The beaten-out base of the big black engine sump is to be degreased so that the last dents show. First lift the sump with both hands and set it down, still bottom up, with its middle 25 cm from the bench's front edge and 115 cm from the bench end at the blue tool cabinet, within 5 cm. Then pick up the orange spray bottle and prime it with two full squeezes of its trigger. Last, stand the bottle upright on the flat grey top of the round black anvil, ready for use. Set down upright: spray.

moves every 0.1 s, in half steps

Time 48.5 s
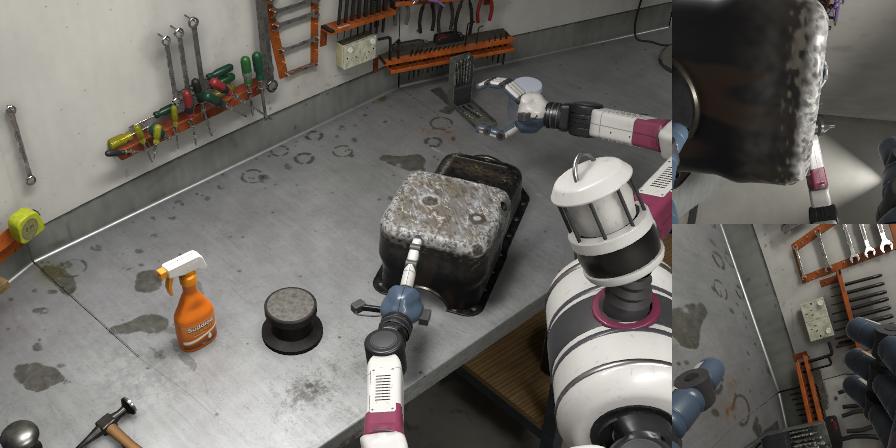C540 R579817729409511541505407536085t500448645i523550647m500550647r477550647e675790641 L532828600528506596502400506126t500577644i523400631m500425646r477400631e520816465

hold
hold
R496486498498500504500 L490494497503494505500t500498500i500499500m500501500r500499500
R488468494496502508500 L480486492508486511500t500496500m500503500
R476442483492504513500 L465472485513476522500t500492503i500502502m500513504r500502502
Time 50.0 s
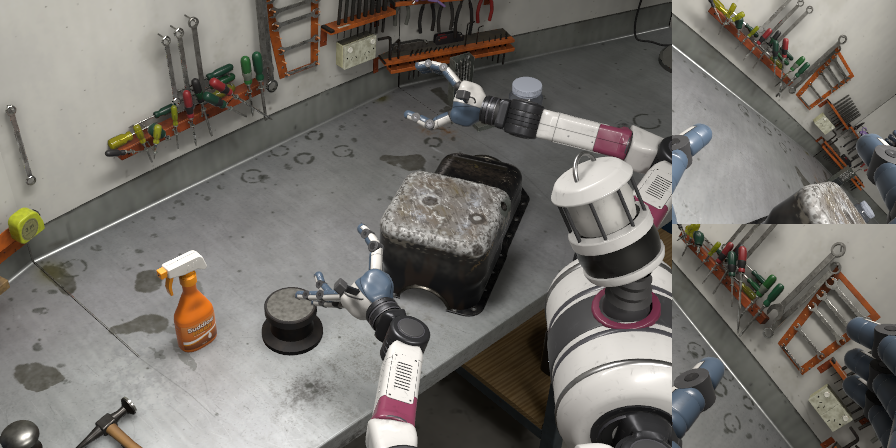C540 R535785694409496541530425560085t500448645i523550647m500550647r477550647e665804650 L495801583453495588568435533098t500560646i523398630m500445647r477399631e519796453

R402494420486490505500t500501500i500499500m500499500r500499500 L442458470467474533500t500497500m500505500r500499499
R401500418488490504500 L444458469463480531500i500499499
R401504418488488504500 L445458468459484529500t500499500m500504500
R402506420487488502500 L448458468455488527500t500497500
R402510420486486500500 L449460470453492523500t500495500m500505500
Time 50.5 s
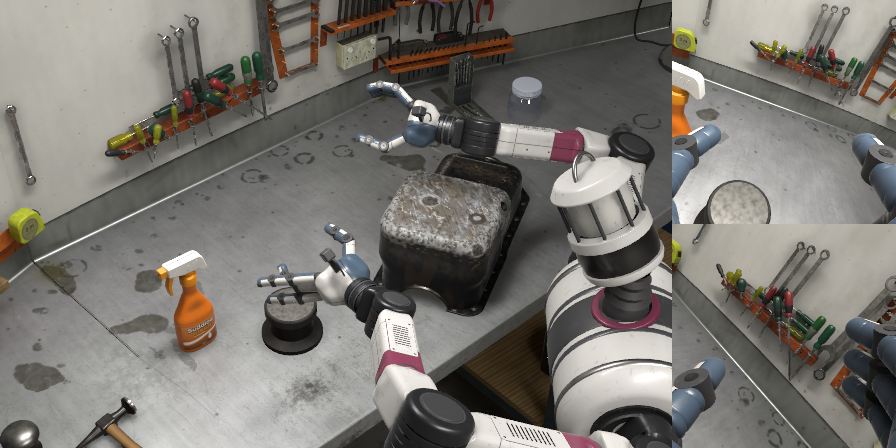C540 R511786675406498533526433570083t500449645i523550647m500550647r477550647e643808662 L482791575440508580574468559093t500558646i523399631m500448647r477398629e526765453

R404514419484484499500 L455464471453498521500
R404520419485484496500 L460468474457500516500t500496500m500503500
R405524418485482496500 L472476481468500510500
R406526419485482496500 L482484488477500506500t500497500
R408530418483480493500 L491494494t500497500
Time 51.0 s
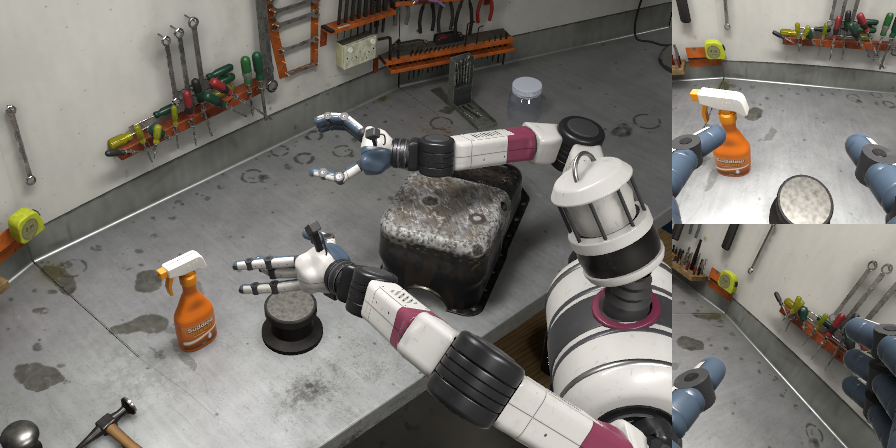C540 R484792651402504517511444582083t500449645i523550647m500550647r477550647e618801667 L472784569438525574577499564084t500553645i523399631m500451647r477398629e540744458

R408534418483478490500 L496496498496500501500t500496500
R411540419483474490500t500504500i500498500m500498500r500498500 Lt500493500i500500499m500513500r500502502
R414544419482474488500t500499500i500499500m500499500r500499500 Lt500498500i500498498m500501500r500499500
R417548421481472484500t500505500i500497500m500497500r500497500 Lt500493499i500499499m500511499r500502502
R420554422480470482500t500499500i500499500m500499500r500499500 Lt500501500m500494500r500500499
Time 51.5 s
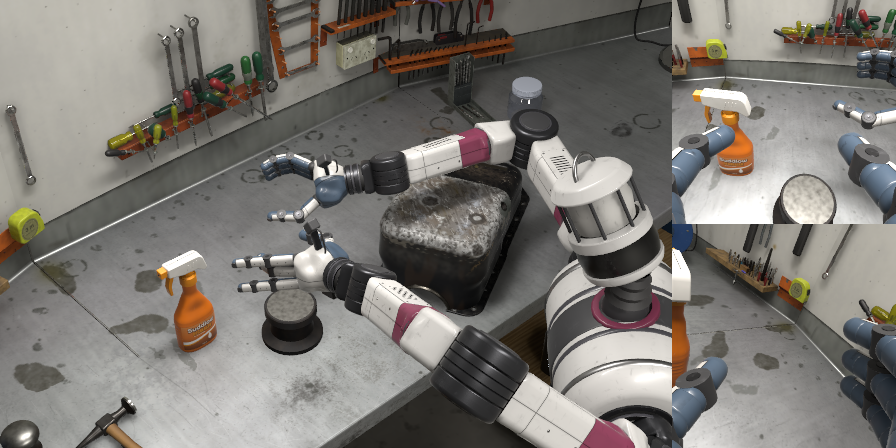C540 R463802631401516495489457590080t500450645i523548647m500548647r477548647e594795664 L472784569438526574576500564073t500548645i523401632m500458647r477398630e542742459

R424562424481468479500 Li500496496
R431568426479468478500t500499500i500501500m500501500r500501500e419462464 Lt500503500r500496497
R452554446485474482500e436450465 Lr500496496
R473540465488482486500 Li500497498
R483532475490488490500 Lr500499499
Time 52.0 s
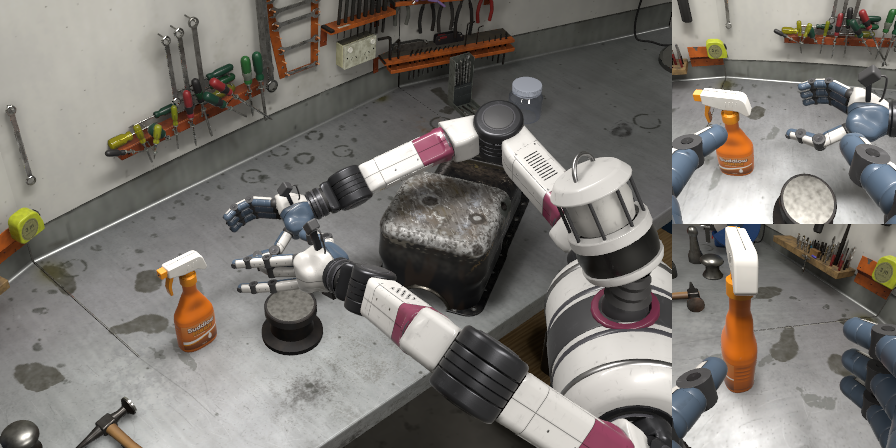C540 R448818613410529467460477589080t500450645i523548647m500548647r477548647e575784655 L472784569438526574576500564080t500549645i523399631m500452647r477398629e542742459

R483528483493490490500 Li500497497
R481530484493488490500 L499502498
R480538482491486487500 Li500499499
R479564473487480478500
R480576468484476474500
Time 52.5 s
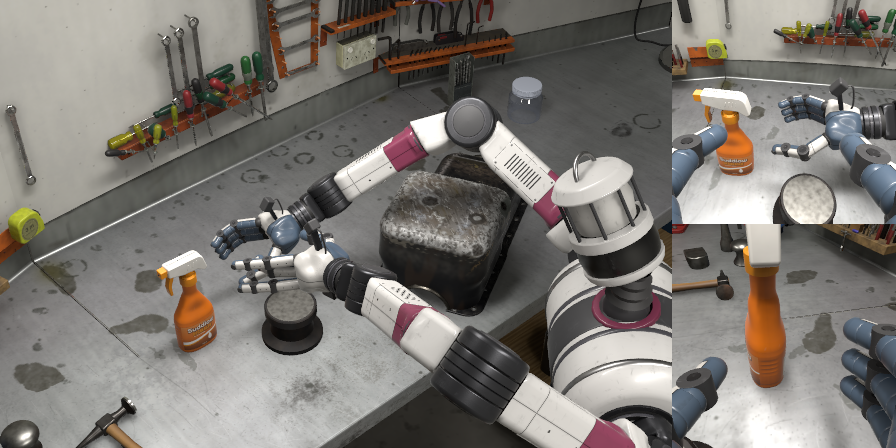C540 R443830607421537451445491583080t500450645i523548647m500548647r477548647e560768638 L472784569438526574577500564080t500549645i523397629m500452647r477397629e542742459

R486564473488480479500
R494542485494488487500
hold
R500504497499500498500
hold
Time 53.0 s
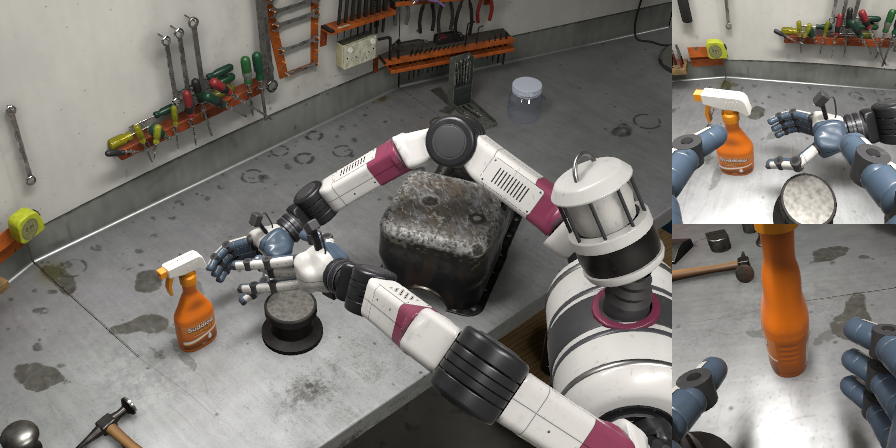C540 R442837604428540444438500579080t500450645i523548647m500548647r477548647e551772631 L472784569438526574577500564080t500549645i523397629m500452647r477398629e542742459

hold
R492504496
R485508489500502500500t500501500
R472518478500504500500t500505500i500498500m500498500r500498500
R462524470500506500500t500503500i500497500m500497500r500497500
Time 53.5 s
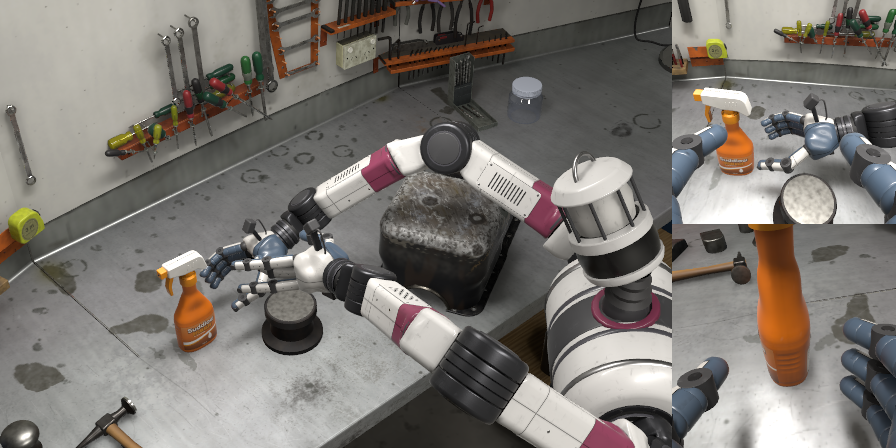C540 R437840601427540445440500580078t500452645i523548647m500548647r477548647e549774629 L472784569438526574577500564080t500549645i523397629m500452647r477398629e542742459

R457530467t500506500i500496500m500496500r500496500
R453530465t500515499i500492500m500492500r500492500
R454530466t500499500i500499500m500499500r500499500
R461526469t500508499i500493500m500493500r500493500
R471520476t500496500i500499500m500499500r500499500
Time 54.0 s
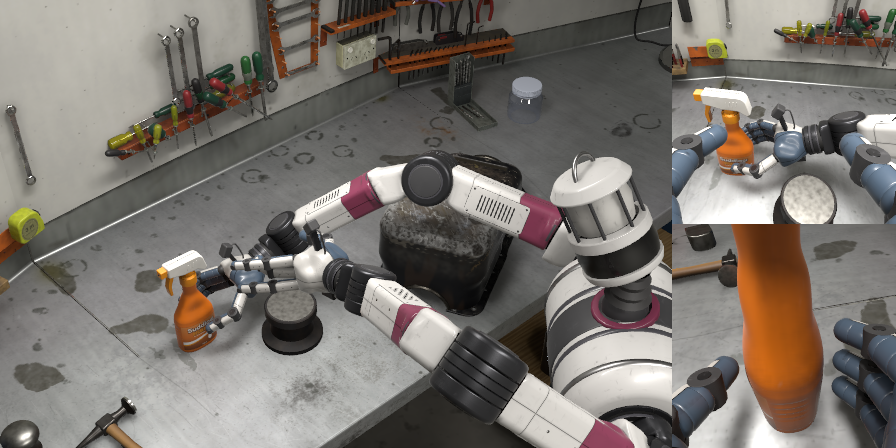C540 R426847592427541446440500580063t500460645i523541647m500541647r477541647e539784619 L472784569438526574576500564080t500549645i523397629m500452647r477398629e542742459

R481512484
R491506494i500502500m500502500r500502500
Rt500498500
hold
Rt500504500i500496500m500496500r500496500
Rt500505500i500495500m500495500r500495500
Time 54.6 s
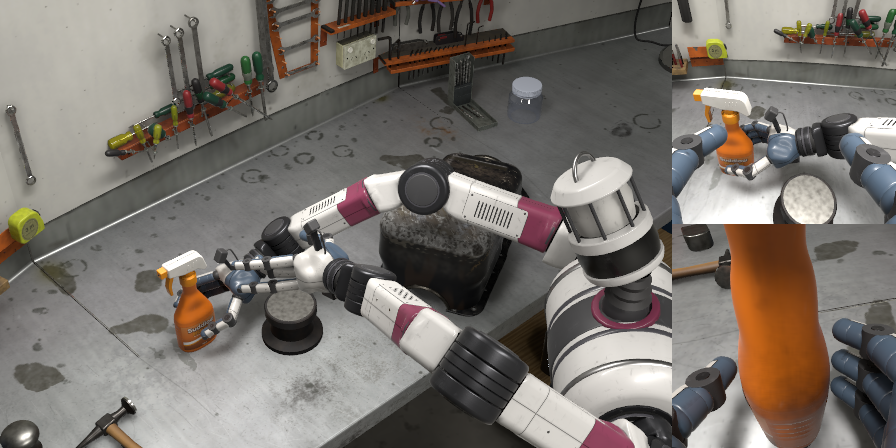C540 R425848591426540446441500581064t500458645i523540647m500540647r477540647e538787616 L472784569438526574577500564080t500549645i523397629m500452647r477398629e542742459

R500500500t500505500i500495500m500495500r500495500
Rt500505500i500495500m500495500r500495500
Rt500505500i500495500m500495500r500495500
Rt500505500i500495500m500495500r500495500
Rt500505500i500495500m500495500r500495500
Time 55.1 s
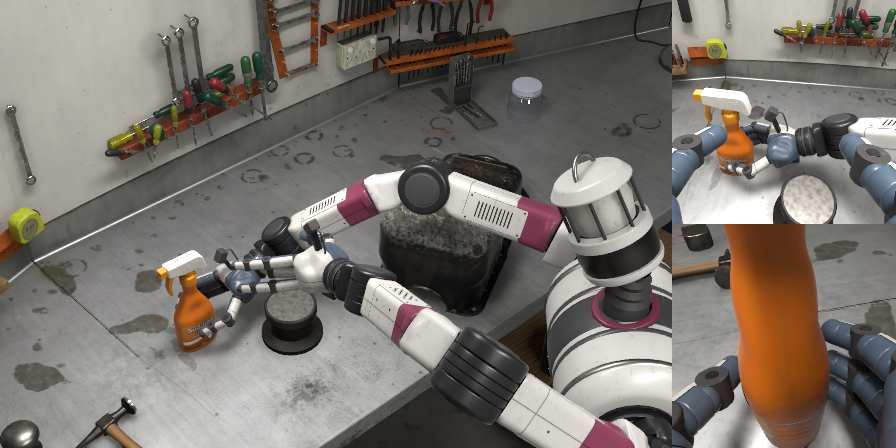C540 R425848591426540446441500581050t500465645i523533647m500533647r477533647e538787616 L472784569438526574577500564080t500549645i523397629m500452647r477398629e542742459

Rt500505500i500495500m500495500r500495500
Rt500505500i500495500m500499500r500500499
Rt500499500i500499500r500501500
Rt500512498i500494499m500493499r500493499
Rt500524493i500488497m500486497r500485497
Rt500533487i500482495m500481495r500481495
hold
Ri500482495m500481495r500481495
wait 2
R500488500
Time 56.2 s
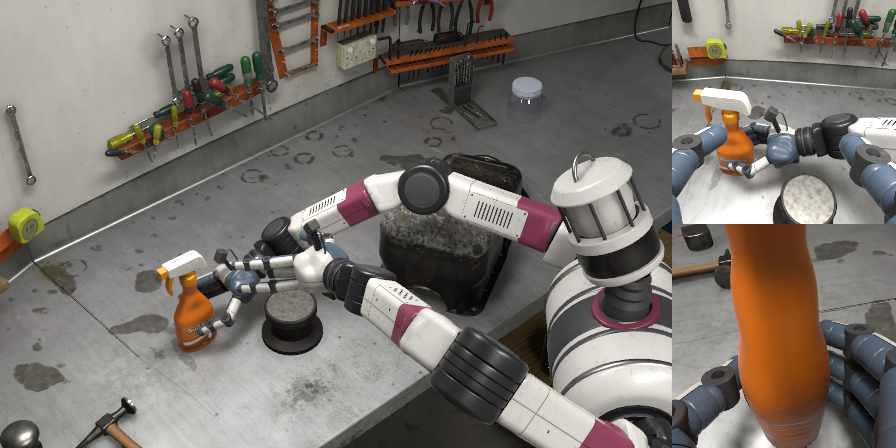C540 R425848591426540446441500581044t500469645i523530646m500531647r477532646e537787616 L472784569438526574577500564080t500549645i523397629m500452647r477398629e542742459

R500474500
R500446500
R503424500
R507412500
R516414501e522432497
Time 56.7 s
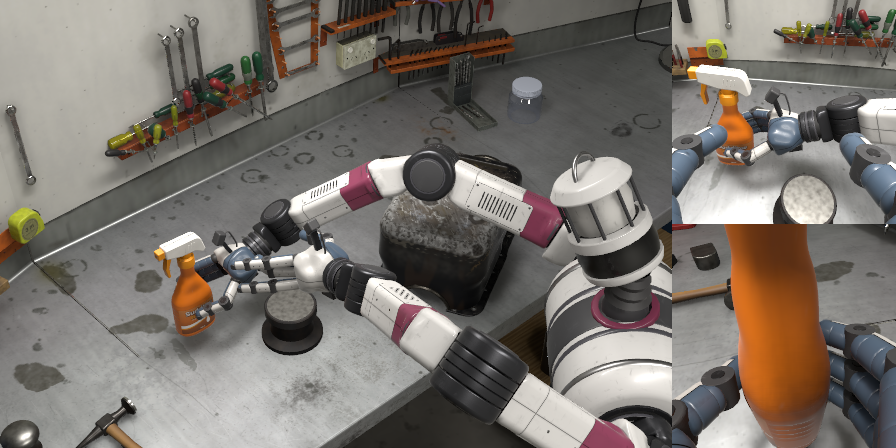C540 R425835591426541446441500581044t500469645i523530646m500531647r477532646e540777616 L472784569438526574577500564080t500549645i523397629m500452647r477398629e542742459

R537426501e539424514
R563442502e555422532
R590460503500500500500
R606470504
R608478500
